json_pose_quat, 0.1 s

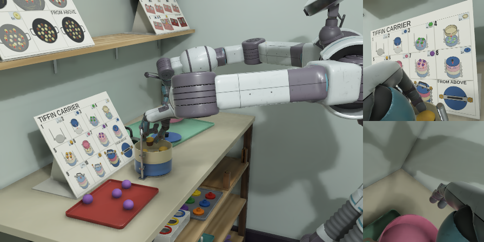R 843 -584 94, -1 -8 -100, -2 -100 8, 119, tips 22 -37 138, 30 151 138, 6 152 139. L 741 37 118, 29 -14 -95, -85 -49 -19, 11, tips 22 -37 152, 23 -82 154, 9 -56 79. Base. Camera 280 1416 635, 23 -93 -29, -97 -24 1
{"right": {"position": [0.843, -0.584, 0.094], "rotation": [0.038, 0.999, -0.010, -0.005], "gripper": 0.119, "thumb": [0.022, -0.037, 0.138], "index": [0.030, 0.151, 0.138], "middle": [0.006, 0.152, 0.139]}, "left": {"position": [0.741, 0.037, 0.118], "rotation": [0.016, -0.848, 0.505, -0.162], "gripper": 0.011, "thumb": [0.022, -0.037, 0.152], "index": [0.023, -0.082, 0.154], "middle": [0.009, -0.056, 0.079]}, "base": [0.000, 0.000, 0.000]}

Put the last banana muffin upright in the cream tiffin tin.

{"right": {"position": [0.842, -0.585, 0.094]}, "left": {"position": [0.740, 0.036, 0.114], "rotation": [0.016, -0.848, 0.506, -0.160], "gripper": 0.001, "thumb": [0.022, -0.043, 0.152], "index": [0.024, -0.075, 0.152]}}
